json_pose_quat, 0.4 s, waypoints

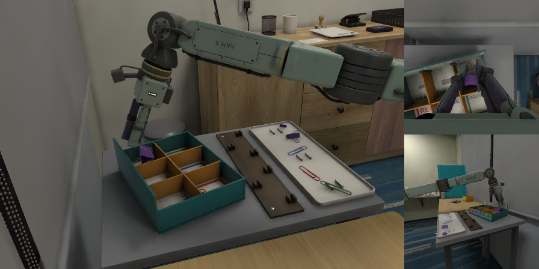R 968 -227 100, 42 -2 -91, -4 -100 0, 18. Base. Camera 991 464 441, -23 -86 -46, -96 28 -5
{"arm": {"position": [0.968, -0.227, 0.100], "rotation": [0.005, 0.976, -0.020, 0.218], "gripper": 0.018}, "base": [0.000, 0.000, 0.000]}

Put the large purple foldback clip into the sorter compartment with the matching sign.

{"arm": {"position": [0.968, -0.226, 0.068], "rotation": [0.006, 0.976, -0.020, 0.217], "gripper": 0.009}, "base": [-0.001, 0.000, 0.000]}
